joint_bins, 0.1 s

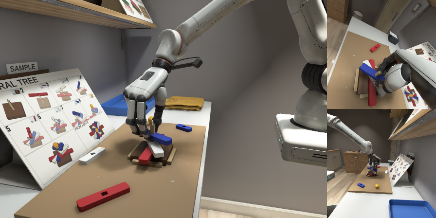R joints -21 23 104 37 43 -94, 583 320 102, 0 0 -100, 36 93 0, 21, tips 21 45 177, 33 87 178, 9 87 178, -14 60 80, -31 59 72. Torso joints 522. Base. Camera 310 901 354, 35 -90 -28, -93 -36 0

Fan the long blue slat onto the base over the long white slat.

128 128 128 129 127 127 16 127 114 131 128 134 130 129 135 130 128 127 128 128 128 128 128 128 128 128
